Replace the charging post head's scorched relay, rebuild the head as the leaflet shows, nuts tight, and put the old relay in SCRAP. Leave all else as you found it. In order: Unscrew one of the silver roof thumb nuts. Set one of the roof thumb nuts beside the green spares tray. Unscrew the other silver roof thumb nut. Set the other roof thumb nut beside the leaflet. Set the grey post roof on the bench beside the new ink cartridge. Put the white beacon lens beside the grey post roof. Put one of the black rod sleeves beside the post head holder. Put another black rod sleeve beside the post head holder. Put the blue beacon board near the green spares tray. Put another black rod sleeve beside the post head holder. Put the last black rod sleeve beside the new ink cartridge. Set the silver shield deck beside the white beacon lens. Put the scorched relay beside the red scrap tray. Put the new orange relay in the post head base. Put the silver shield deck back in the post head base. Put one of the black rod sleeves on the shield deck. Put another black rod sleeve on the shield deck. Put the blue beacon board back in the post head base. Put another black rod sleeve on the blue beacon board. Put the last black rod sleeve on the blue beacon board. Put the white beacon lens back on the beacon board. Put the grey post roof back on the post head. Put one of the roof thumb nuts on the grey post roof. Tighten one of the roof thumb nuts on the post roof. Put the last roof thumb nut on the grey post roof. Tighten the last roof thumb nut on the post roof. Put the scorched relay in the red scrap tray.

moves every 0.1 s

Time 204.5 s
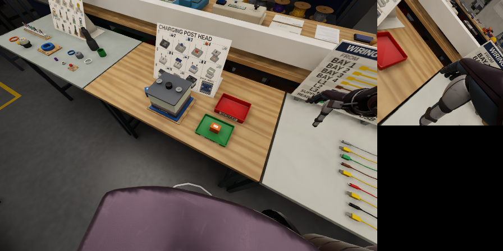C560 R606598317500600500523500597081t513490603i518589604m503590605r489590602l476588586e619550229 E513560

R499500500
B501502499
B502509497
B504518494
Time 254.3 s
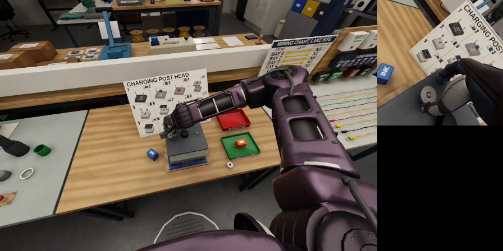C551 R482623337500600500446500584049t520504604i520566605m505566605r491533555l482533550e558553319 E487552

R493500511t491509500
R488499508t493512500
R485499504t498514500
R484499498t503514500
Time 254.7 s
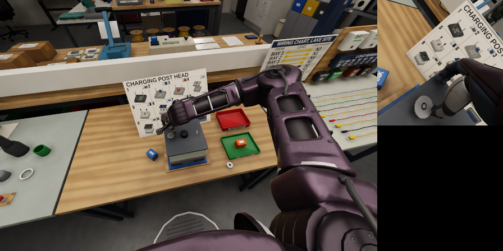C551 R479623341500600500446500584045t504508604i520566605m505566605r491533555l482533550e554553320 E487552

R486499492t508512500
R489500488t511508500
R494500485t512501501
R500500484t511495501
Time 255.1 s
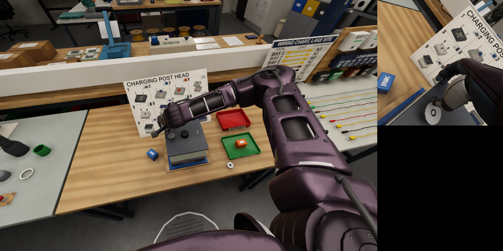C551 R476623338500600500446500584028t510526602i520566605m505566605r491533555l482533550e552554320 E487552

R505501486t508491502e503499500
R509501489t504487502
R512501494t500485502
R512501499t495484502
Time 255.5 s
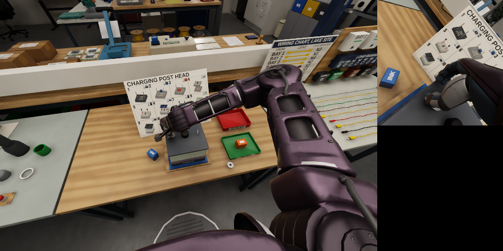C551 R479622334500600500446500584037t523517604i520566605m505566605r491533555l482533550e555553320 E487552

R508501501t493486501
Rt492492501
Rt492497500
Rt495503500
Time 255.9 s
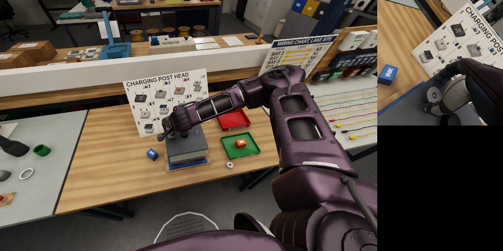C551 R481623335500600500446500584047t513506605i520566605m505566605r491533555l482533550e557553319 E487552

Rt498506500
Rt500506500
Rt501506500
R501500502t501506499
R504499506t501507499
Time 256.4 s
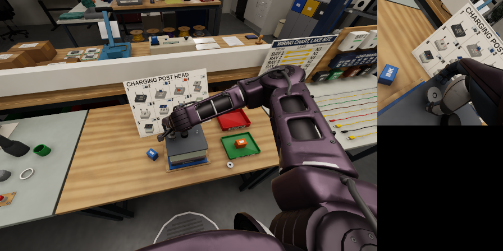C551 R481623335500600500446500584044t513509605i520566605m505566605r491533555l482533550e557553320 E487552

R504499510
R500499513t499509499
R495499512t499510499
R490499510t501512499
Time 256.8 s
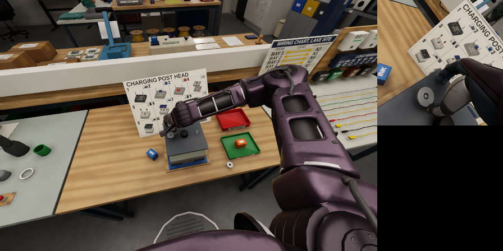C551 R481623339500600500446500584044t510509604i520566605m505566605r491533555l482533550e557553319 E487552

R486499505t504511500
R485499500t506510500
R486499494t508506500
R489500489t508501501
